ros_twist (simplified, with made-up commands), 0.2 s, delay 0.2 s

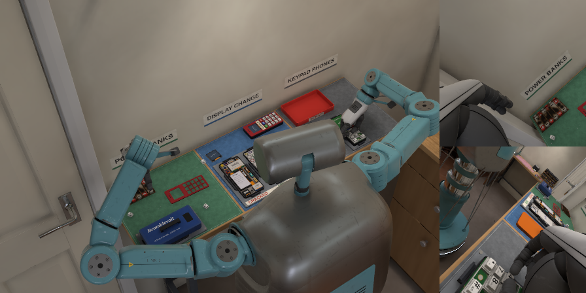R 391 -487 24, -2 5 -100, -1 100 5, 2, tips 18 34 106, 18 58 108, 7 44 63. L 413 299 324, 0 0 -100, -100 0 0, 96, tips 15 12 123, 21 -106 124, 4 -106 125. Base. Camera -590 612 1551, 58 -33 -74, -53 -84 -4

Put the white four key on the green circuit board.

right_twist: {linear: {x: 0.000, y: 0.000, z: 0.000}, angular: {x: 0.00, y: 0.00, z: 0.00}}
right_gripper: {position: 0.003}
right_thumb: {thumb_x: 0.002, thumb_y: -0.016, thumb_z: 0.003}
right_index: {index_x: -0.001, index_y: 0.017, index_z: 0.003}
right_middle: {middle_x: 0.000, middle_y: 0.000, middle_z: 0.000}
left_twist: {linear: {x: 0.000, y: 0.000, z: 0.000}, angular: {x: 0.00, y: 0.00, z: 0.00}}
left_gripper: {position: 0.096}
left_thumb: {thumb_x: 0.000, thumb_y: 0.000, thumb_z: 0.000}
left_index: {index_x: 0.000, index_y: 0.000, index_z: 0.000}
left_middle: {middle_x: 0.000, middle_y: 0.000, middle_z: 0.000}
cmd_vel: {linear: {x: 0.000, y: 0.000}, angular: {z: 0.00}}
